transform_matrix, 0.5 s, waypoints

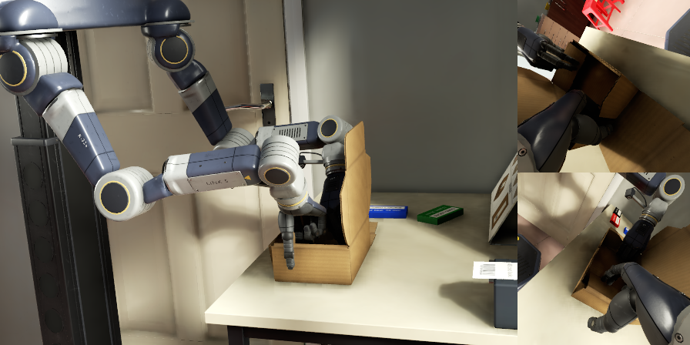R 508 -7 58, 0 1 -100, -19 98 1, 72, tips 16 4 124, 23 90 125, 6 92 125, -10 40 65, -21 39 59. L 503 217 22, 26 15 -95, -5 99 14, 0, tips 18 -40 124, 21 -55 127, 3 -50 122, -10 -41 66, -22 -39 60. Base. Camera 1125 -1115 498, -52 83 -21, 85 51 -7
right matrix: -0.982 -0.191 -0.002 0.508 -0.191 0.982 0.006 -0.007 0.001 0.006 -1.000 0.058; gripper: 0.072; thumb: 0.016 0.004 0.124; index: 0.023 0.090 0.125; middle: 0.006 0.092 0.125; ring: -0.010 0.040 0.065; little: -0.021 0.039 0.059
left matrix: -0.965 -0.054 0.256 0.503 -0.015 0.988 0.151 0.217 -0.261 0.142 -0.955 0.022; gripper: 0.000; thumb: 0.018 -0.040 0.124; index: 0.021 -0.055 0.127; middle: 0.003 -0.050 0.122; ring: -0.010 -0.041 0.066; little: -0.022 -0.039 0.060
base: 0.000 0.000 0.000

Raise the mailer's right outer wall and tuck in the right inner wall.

right matrix: -0.982 -0.189 0.014 0.510 -0.190 0.978 -0.085 0.002 0.003 -0.086 -0.996 0.056; gripper: 0.055; thumb: 0.015 0.019 0.124; index: 0.024 0.087 0.125; middle: 0.006 0.093 0.125; little: -0.021 0.039 0.060
left matrix: -0.969 -0.057 0.240 0.502 -0.020 0.988 0.152 0.220 -0.246 0.142 -0.959 0.007; thumb: 0.018 -0.058 0.117; index: 0.022 -0.058 0.128; middle: 0.004 -0.042 0.119; ring: -0.010 -0.040 0.067; little: -0.021 -0.039 0.060
